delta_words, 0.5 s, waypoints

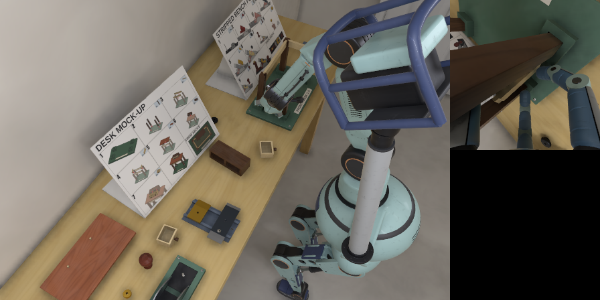R 180 1107 1033, 2 80 60, -48 53 -69, 38, tips 0 -27 147, 23 13 146, -24 14 146. Base. Camera 1167, 0 80 59, 100 -1 0

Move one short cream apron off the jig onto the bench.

R right 0 close 19t500512500i492496500m508495500
